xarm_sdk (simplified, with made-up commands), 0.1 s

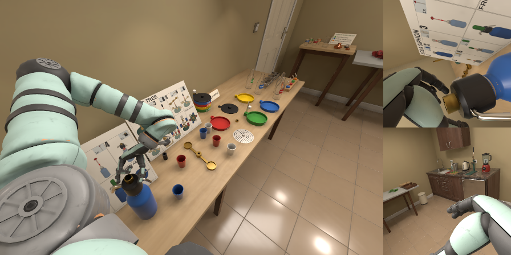R 501 -577 618, 80 24 -56, 29 -96 1, 81, tips 13 -10 103, 18 89 104, 3 90 105. L 170 347 238, -69 -43 -58, 54 -84 -1, 35, tips 13 -7 104, 13 -72 105, 5 -37 62. Base. Head 34 38. Camera 97 49 646, 61 44 -66, 56 -83 -4
right.set_servo_cartesian([500.6, -577.2, 618.2, 179.0, -56.2, 17.7])
right.set_gripper_position(850)
right.move_thumb(12.6, -10.4, 103.3)
right.move_index(17.8, 89.0, 104.3)
right.move_middle(3.4, 89.6, 105.3)
left.set_servo_cartesian([170.2, 346.8, 237.8, -178.5, 54.7, 33.8])
left.set_gripper_position(365)
left.move_thumb(12.5, -7.1, 104.4)
left.move_index(13.0, -71.9, 105.0)
left.move_middle(5.5, -36.7, 62.1)
base.move(0.0, 0.0, 0.0)
head.move(34.4, 38.4)

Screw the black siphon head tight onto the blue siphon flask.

right.set_servo_cartesian([500.8, -577.4, 617.9, 178.9, -56.3, 17.8])
right.move_thumb(12.6, -10.3, 103.3)
left.set_servo_cartesian([170.6, 346.5, 249.5, -178.5, 54.7, 33.8])
left.set_gripper_position(368)
left.move_thumb(12.6, -6.8, 104.3)
left.move_index(13.1, -72.6, 105.2)
left.move_middle(5.5, -36.8, 61.7)
base.move(-0.1, 0.0, 0.0)
